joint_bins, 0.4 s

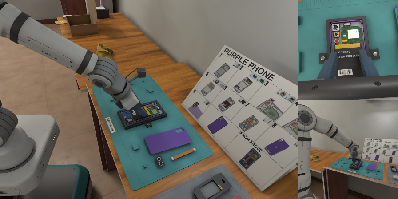R joints -1 3 121 26 27 -41, 562 49 36, 51 20 -84, 37 -93 0, 41. Torso joints 280. Base. Camera 529 -441 513, 9 75 -66, 100 -7 6

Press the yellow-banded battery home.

128 134 132 138 119 117 96 128 128 128 128
